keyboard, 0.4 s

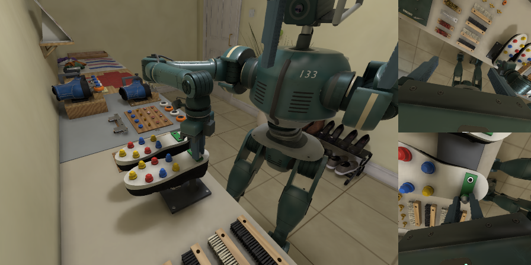R 0 352 465, 1 100 0, 49 -1 87, 21. L 136 46 225, 0 100 0, -74 0 68, 110. Base. Camera 527, 0 52 86, 100 -1 0

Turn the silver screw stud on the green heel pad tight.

R> q12 z5
